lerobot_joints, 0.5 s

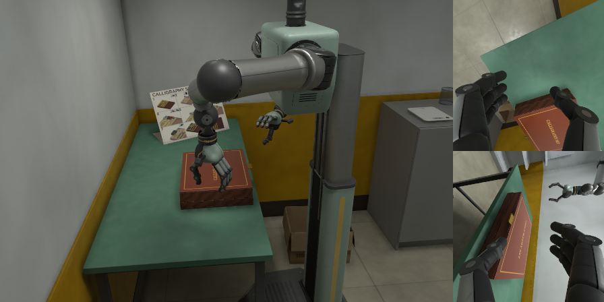R joints -22 80 -101 100 78 48 44, 80 -321 184, 60 76 -24, 17 17 97, 74, tips 0 -47 145, 23 45 147, 0 45 147, -23 45 147. L joints 99 38 -114 130 -71 -6 -32, 374 161 232, -1 0 -100, 85 -52 -1, 74, tips 0 47 145, 23 -45 147, 0 -45 147, -23 -45 147. Torso joints 889. Base. Camera 457 1255 858, -11 -90 -42, -99 14 -4
{"right_j1.pos": -22.0, "right_j2.pos": 80.3, "right_j3.pos": -100.6, "right_j4.pos": 100.5, "right_j5.pos": 77.9, "right_j6.pos": 47.6, "right_j7.pos": 43.8, "right_grip.pos": 59, "right_thumb_x.pos": 0.0, "right_thumb_y.pos": -46.7, "right_thumb_z.pos": 145.2, "right_index_x.pos": 23.0, "right_index_y.pos": 45.0, "right_index_z.pos": 146.6, "right_middle_x.pos": 0.0, "right_middle_y.pos": 45.1, "right_middle_z.pos": 146.7, "right_ring_x.pos": -23.0, "right_ring_y.pos": 45.2, "right_ring_z.pos": 146.6, "left_j1.pos": 99.2, "left_j2.pos": 37.8, "left_j3.pos": -114.5, "left_j4.pos": 129.9, "left_j5.pos": -71.0, "left_j6.pos": -5.6, "left_j7.pos": -31.9, "left_grip.pos": 59, "left_thumb_x.pos": 0.0, "left_thumb_y.pos": 46.5, "left_thumb_z.pos": 144.9, "left_index_x.pos": 23.0, "left_index_y.pos": -44.7, "left_index_z.pos": 146.8, "left_middle_x.pos": 0.0, "left_middle_y.pos": -45.1, "left_middle_z.pos": 146.8, "left_ring_x.pos": -23.0, "left_ring_y.pos": -44.7, "left_ring_z.pos": 146.9, "t1.pos": 889.1, "forward.pos": 0.0, "left.pos": 0.0, "turn_left.pos": 0.0}

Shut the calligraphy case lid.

{"right_j1.pos": -23.0, "right_j2.pos": 80.7, "right_j3.pos": -100.4, "right_j4.pos": 100.1, "right_j5.pos": 79.7, "right_j6.pos": 48.2, "right_j7.pos": 45.0, "right_grip.pos": 59, "right_thumb_x.pos": 0.0, "right_thumb_y.pos": -47.1, "right_thumb_z.pos": 145.2, "right_index_x.pos": 23.0, "right_index_y.pos": 45.4, "right_index_z.pos": 146.6, "right_middle_x.pos": 0.0, "right_middle_y.pos": 45.5, "right_middle_z.pos": 146.7, "right_ring_x.pos": -23.0, "right_ring_y.pos": 45.1, "right_ring_z.pos": 146.6, "left_j1.pos": 99.1, "left_j2.pos": 37.8, "left_j3.pos": -114.5, "left_j4.pos": 129.9, "left_j5.pos": -70.9, "left_j6.pos": -5.7, "left_j7.pos": -32.0, "left_grip.pos": 59, "left_thumb_x.pos": 0.0, "left_thumb_y.pos": 47.0, "left_thumb_z.pos": 144.9, "left_index_x.pos": 23.0, "left_index_y.pos": -45.1, "left_index_z.pos": 146.9, "left_middle_x.pos": 0.0, "left_middle_y.pos": -45.9, "left_middle_z.pos": 146.8, "left_ring_x.pos": -23.0, "left_ring_y.pos": -45.1, "left_ring_z.pos": 146.9, "t1.pos": 890.0, "forward.pos": 0.0, "left.pos": 0.0, "turn_left.pos": 0.0}
